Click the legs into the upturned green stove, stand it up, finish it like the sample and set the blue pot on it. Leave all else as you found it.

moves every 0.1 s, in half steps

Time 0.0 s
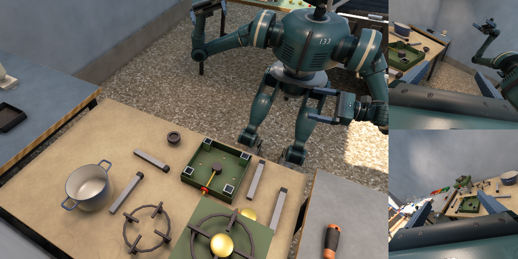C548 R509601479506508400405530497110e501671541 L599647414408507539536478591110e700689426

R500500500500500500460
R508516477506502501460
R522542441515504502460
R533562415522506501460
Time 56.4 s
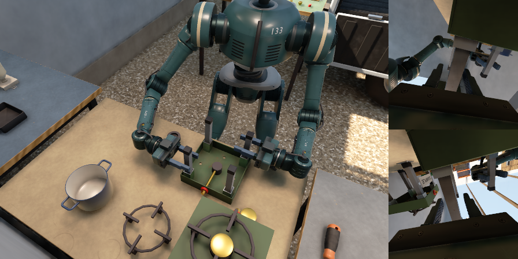C548 R495672365588500452548499588048e452669467 L532670388412500548452501412048e613683428

hold
hold
R500500500502500501460 L500500500500500500460
R500500500502500501460 L500500500500500500460
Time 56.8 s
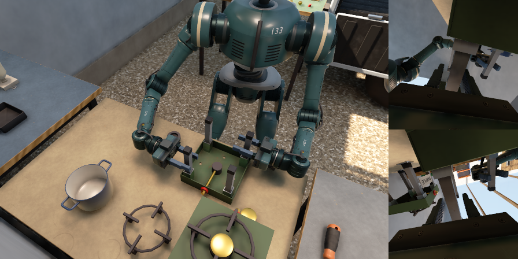C548 R495672365588501452548499588039e452669466 L531671388412501548452501412040e613683428

R500500500500500500460 L500500500500500500460
R500500500500500500465 L500500500500500500465
hold
hold
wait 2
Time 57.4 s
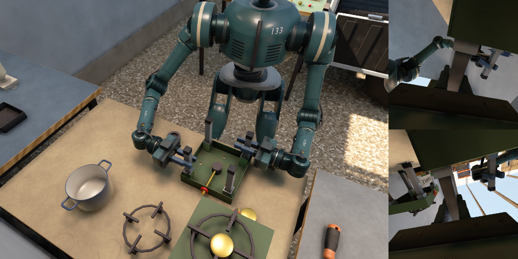C548 R495672365588501452548499588019e452669466 L531671388412500548452501412020e613683428

R500480500 L500478500
R500456500497500501500 L501458498497500501500
R501422503488500505500e487488499 L501440498489500507500
R502404504476500509500e488486498 L500438500479500513500
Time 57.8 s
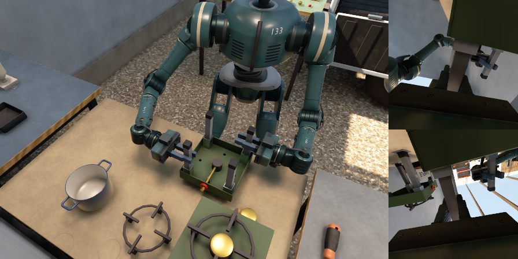C548 R495662365588501452548504588019e450668467 L531663388413500549452495413020e613683427

R502406504469498510500 L498448499473500519500
R503416506465498510500 L497464498471500523500
R504428509462498510500 L497478498469500526500
R506434510462498510500 L496484495469502526500
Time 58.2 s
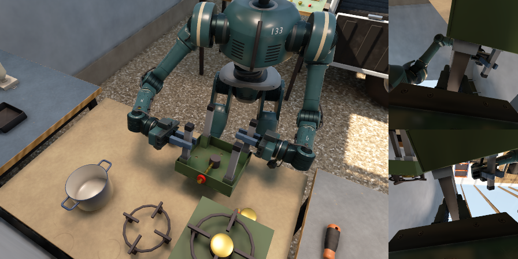C548 R495646366588498453545530584020e448665466 L531657387413498549454469417020e611682425

R507442511462496510500 L497488494470502524500e480496495
R509446512462496510500 L497492494468502523500e479496497
R510452515463496513500 L494498494468502523500
R509456517463496513500 L494500494467504525500
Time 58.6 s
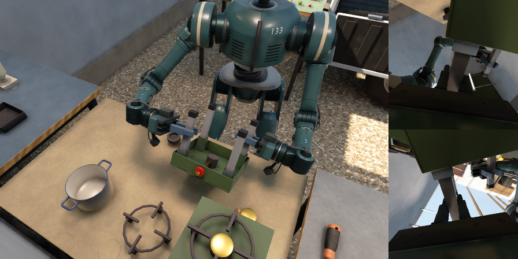C548 R496636368590495456539555574020e448664464 L530656385414495551460445427020e608681424

R510464519463496513500 L495504493467504525500
R511468520461496512500 L494506490468504523500
R511472520461494512500 L494508490467504525500
R511476520460494514500 L494508490466504524500
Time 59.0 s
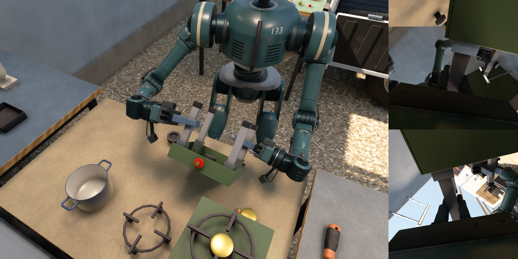C548 R498631372591493460531576558020e448664463 L529658383417493555469424443020e605679421

R512478523460494514500 L493510489466504524500
R513482526460494514500 L493512489466504524500
R515486527462494515500 L494512487466506524500
R515488527461494517500e509510501 L494510487464506523500
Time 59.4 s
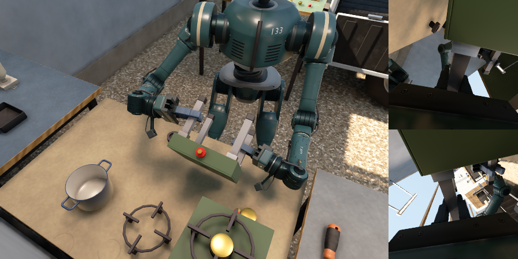C548 R501628377593494465520591537020e449665463 L527662380419494559480409464020e602676417

R515490527461494517500e510510499 L493510484464506523500e497476468
R513492526461494517500e509508501 L493508484464506523500
R515494527461494517500e506506501 L493506484465504521500
R515494530461492517500e505506503 L493504484463504520500
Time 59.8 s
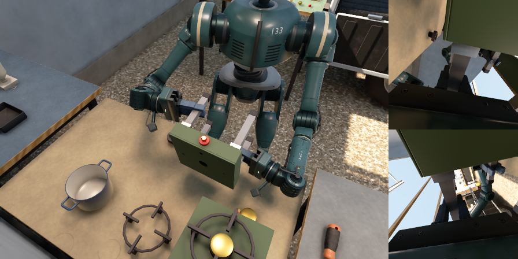C548 R504628382595497469507599513020e450666464 L525664376422498562493401487020e601670411

R515498530462492518500e505506503 L493504484462506522500
R514500529462494518500e505506503 L491504483462508522500
R514504529461492519500e504506505 L491506483463506520500
R514508529461492519500e503506506 L491504483461506519500
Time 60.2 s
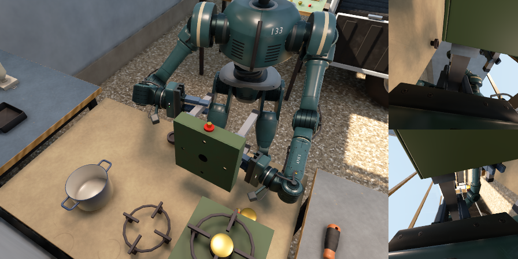C548 R506629387596503473494599489020e451668466 L523666372424503565506401511020e597664405

R515512527461492519500e504508509 L493504484461506519500
R515516527463494520500e503508511 L493506484461506519500
R513520526463494520500e504510514 L491508483461506519500
R513526526463492520500e505510515 L491508483461506519500
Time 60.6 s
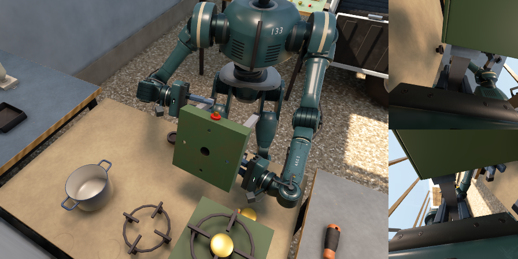C548 R509633392596509474483593468020e451669469 L521668368425509566517407532020e594658401

R513530526463492520500e506510517 L494510483460506518500
R513532526465492521500e505510519 L493510484460506518500
R512532523464494523500e505510519 L493506484461506517500
R509534521464494523500e504510521 L493504484459506516500
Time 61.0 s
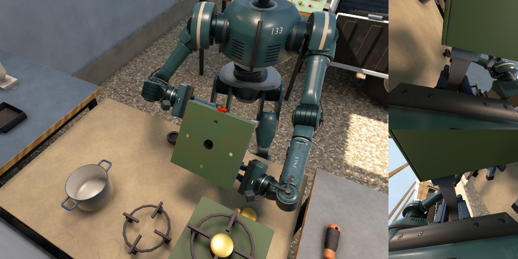C548 R511642397595518474470577444020e452672474 L519670364426518564530423556020e591651397

R509534521464494523500e504510521 L495502485459506516500
R510536519466494524500e503508523 L495502485459506516500
R508536518466494522500e504506525 L495500485460504514500
R507538516466494522500e504506525 L494500487460504514500
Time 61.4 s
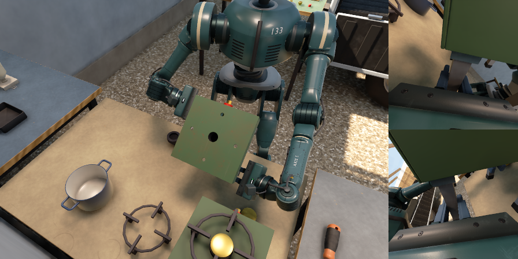C548 R513650400592526471461556427020e454674479 L517671361425526560539444573020e590648396

R505542515466494522500e506508526 L495502488460504514500
R505546512467496525500e506508529 L495504488460504514500
R503550511467496525500e508508530 L495506488461502512500
R502554508468496523500e509508533 L496508491463502513500
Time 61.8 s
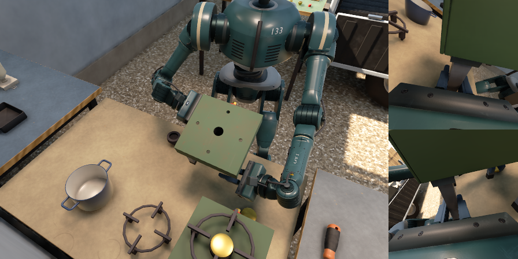C548 R514661402587534465455530416020e456676487 L516673358422533554545470584020e592650397

R501562505470498524500e513508537 L496514491463502513500
R501568505470498524500e515508538 L498522492464500511500
R501580503474498522500e519510539 L499536495466500508500
R499584502480498519500e521510535 L499548497474500506500
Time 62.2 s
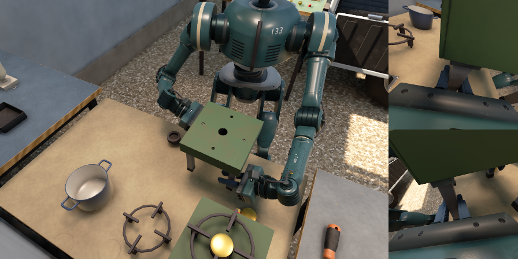C548 R514677403582538458453504412020e459679496 L516679357419538545547496588020e595655399

R497556501489500512500 L498534499485500503500
hold
R499498502 L500496500
hold
hold
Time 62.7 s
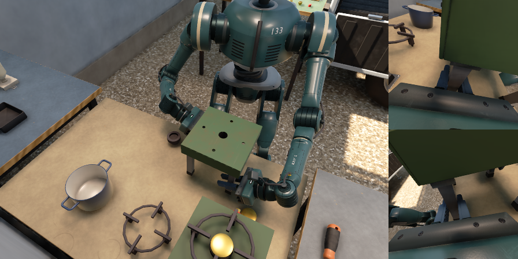C548 R514682403581539457453500412019e462680499 L515683357419538544548500588020e595656400

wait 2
R502494501 L500494500
hold
L499494502
hold
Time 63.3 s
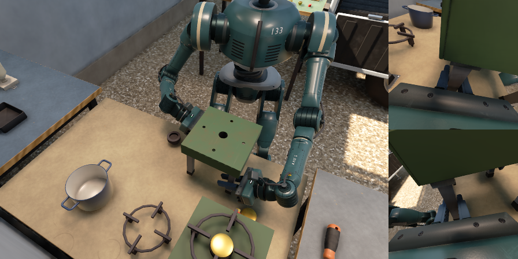C548 R514682403581539456453500412019e462680499 L515682357419538544548500588020e595656400

hold
hold
R503512499500500500500 L503510499498498496500
R505528499499500497500 L505524499497498494500
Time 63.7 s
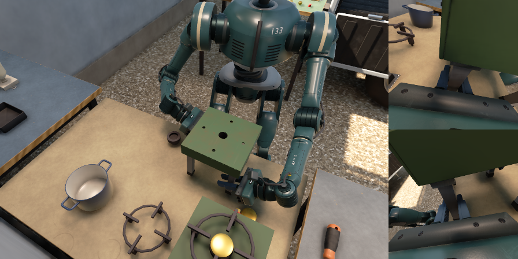C548 R514684403581538456453500412019e462680499 L516684357419539544548501588020e595656400

R505530499499500497500 L505526499497500494500
R503520499498500499500 L503516499497500494500
L500506500
R502506501503500502528 L500506500499498497528
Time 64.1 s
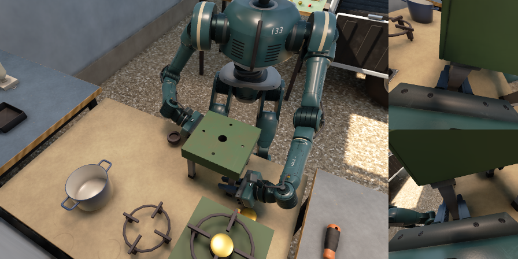C548 R515687402582536456453500412020e464681500 L516687356420541543548500588020e594656399

hold
hold
L502506501499500497500
R500502500
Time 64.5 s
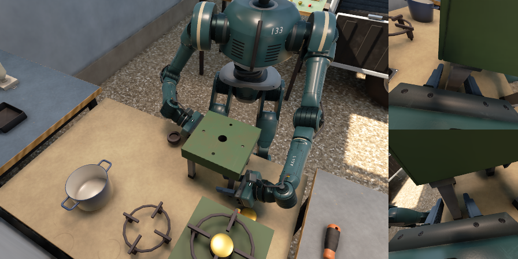C548 R515688402582537456453501412047e464681500 L516688356420542543547500588048e594656400

hold
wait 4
R498500499
L501502498
hold
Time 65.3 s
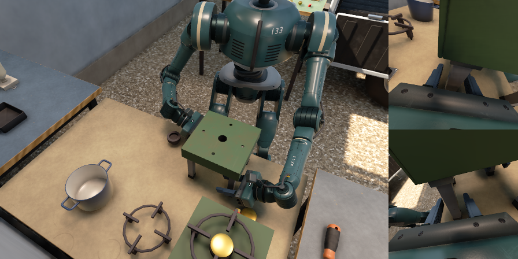C548 R515688402582537456453501412047e464681500 L516688356420543543547500588048e594656400

hold
hold
R481484510 L517482491
R460468521 L537470480
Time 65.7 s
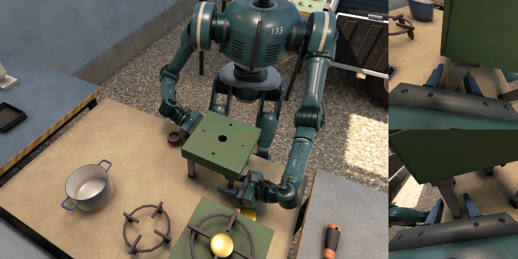C548 R512686403582538456453501412047e463680500 L519686355420543543547500588048e595656399

R447464532 L554470471
R444466533 L559478469
R450452527502502501500 L559476469
R461438519505504503536e469476510 L555464469
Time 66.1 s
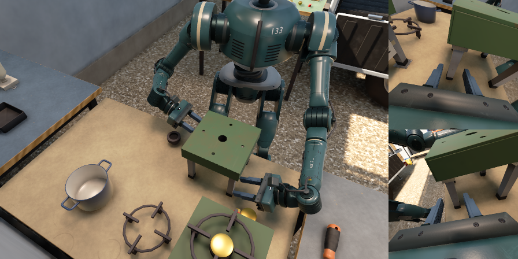C548 R501677409581539456451501413047e456675506 L531680349420543543547500588048e601653396

R470448513509508508500 L544440475
R473470507515514511500 L533424482
R473488503521518512500 L518444492
R473496503523520513500 L506478497
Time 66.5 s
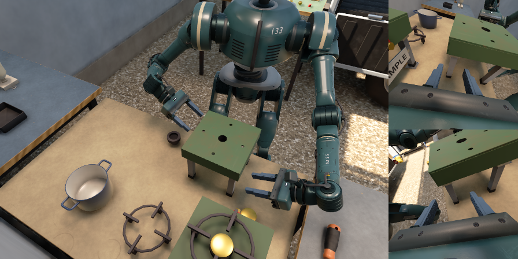C548 R495671411573550453442508419082e450669507 L537668345420543542547500588048e606649393

R473502503523522513500
R473504503523522516500
R473506503525522517500
R473508503525522517500
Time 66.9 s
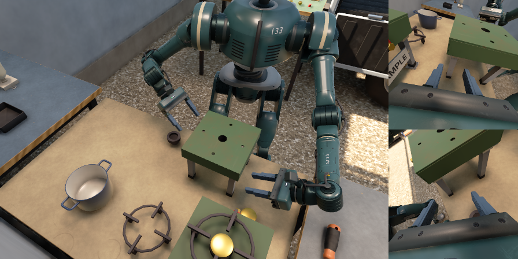C548 R489672412558566453429513431083e443663507 L537668345420543543547500588048e606649393

R474508506523524516500
R472508505522526515500
R473508503519528515500
R473508503519528515500
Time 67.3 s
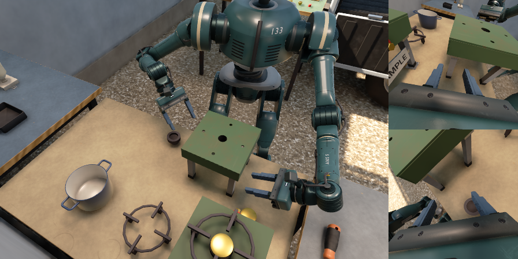C548 R483674412541579454415514448083e439658504 L537668345420543543547500588048e606649393

R472506505518528517500
R472508505518528517500
R470508504516530516500
R472506505516530516500
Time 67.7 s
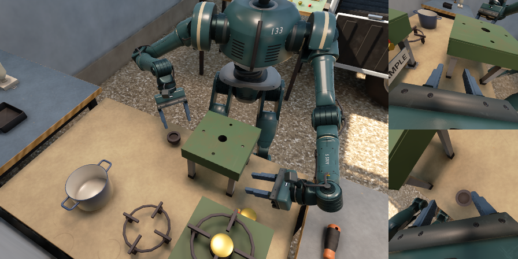C548 R477675413521588458405508469083e435654500 L537669345420543543547500588048e606649393

R471506506513532517500
R472504505511530518500
R482502503507518511500
hold
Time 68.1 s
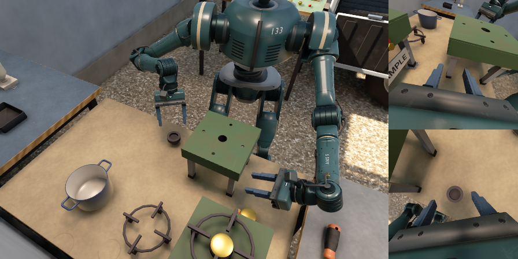C548 R473676414505592462401500486083e434652495 L537669345420543543547500588048e606649393

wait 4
R503502499
hold
R500502500
hold
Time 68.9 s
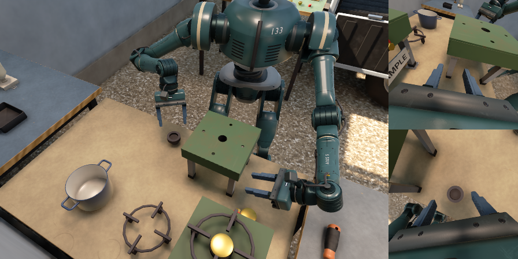C548 R473676414505592462401500485083e434653495 L537668345420543543547500588048e606649393

hold
R499530497
R498558492501502498500
R498568492e520526518
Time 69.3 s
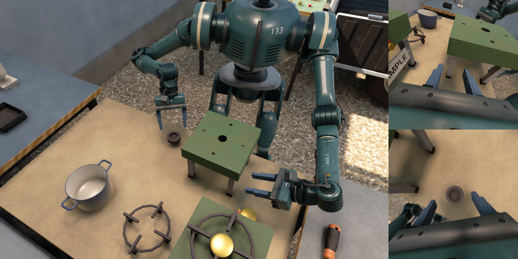C548 R473682413506593463401500486083e435654497 L537668345420543543547500588048e606649393

R498560492
R502550492
R501540491
R501524494
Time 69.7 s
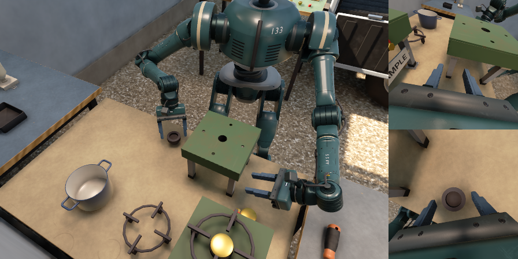C548 R473693412506593463401501486083e438659499 L537669345420543543547500588048e606648393

hold
hold
R500500500500500500460
R500500500500500500460
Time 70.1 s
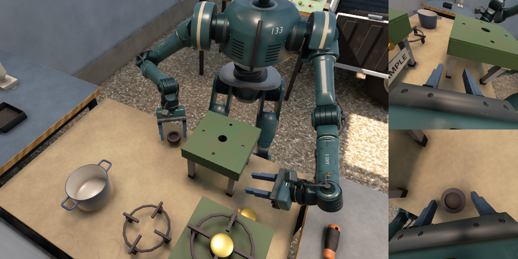C548 R473694411506593463401501486077e439659499 L537669345420543543547500588048e606648393

R500500500500500500460
R500498500500500500460
R500500500500500500460
R500500500500500500490
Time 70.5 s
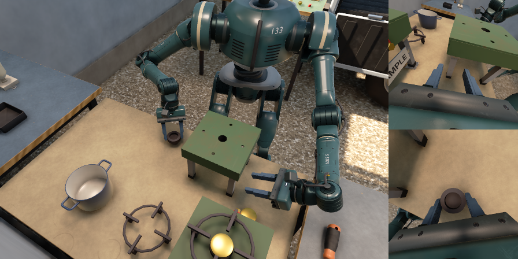C548 R473694411506593463401501486055e439659499 L537668345420543543547500588048e606648393

R500500500500500500490
R500500500500500500490
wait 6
R498498499
hold
hold
hold
R500456500
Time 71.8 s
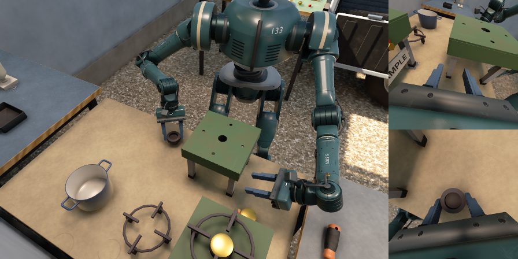C548 R473694411506593463401501486055e439659498 L537668345420543543547500588048e606648393

R504414498
R506396490499500497500
R511398481
R515400474500500496500e487480421
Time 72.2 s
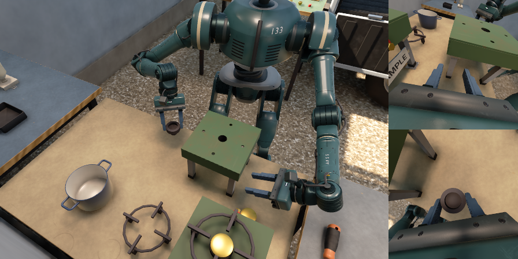C548 R474675409507592463401502486055e436656489 L536668345420543543547500588048e606648393

R519400471e478454418
R520402470498500496500e474434425
R519404467498498496500e478428430
R525408464499498495500e488428429
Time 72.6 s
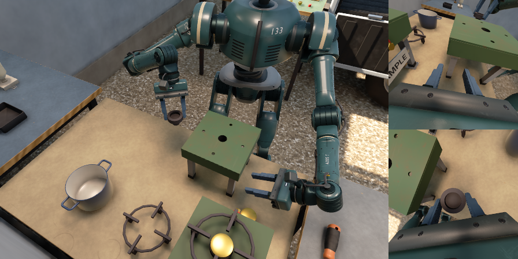C548 R478655403509592462401504486055e431644472 L536669345420543543547500588048e606649393

R531410458499496495500e496428426
R540416454499494495500e506428425
R549424450499492495500e511426428
R560436447498488496500e519426430
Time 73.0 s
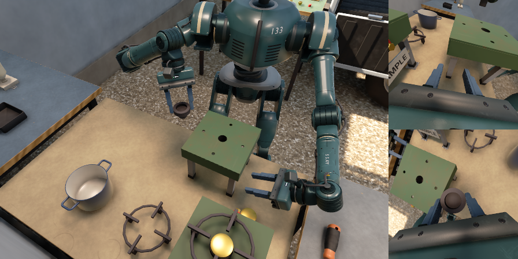C548 R486637393514592463402508482055e432628456 L536668345420543543547500588048e606648393

R569448447498486499500e530440427
R575470453499484502500e543466425
R577494461498482503500e549490431
R574522467497482505500e545504445
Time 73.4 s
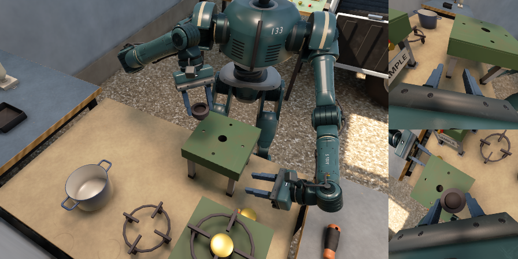C548 R501631384517592465405507471055e440620441 L537669345420543543547500588048e606649393

R571542472496482507500
R569558480498482508500
R565562484498484508500
R540542491500490504500
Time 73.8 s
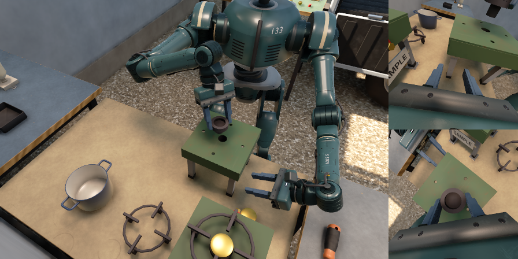C548 R516642379516592465409501459055e449624433 L537669345420543543547500588048e606648393

R515514497
hold
hold
hold
hold
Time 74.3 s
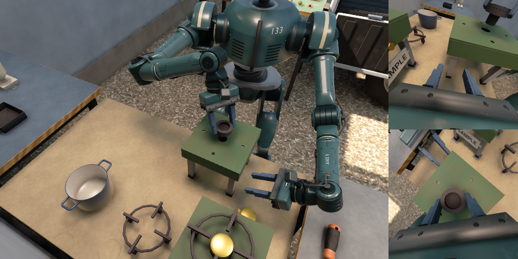C548 R518644378517593466410500457055e450625432 L537669345420543543547500588048e606648393

R498508499
R498518499502502501500
R498522499
R501522498
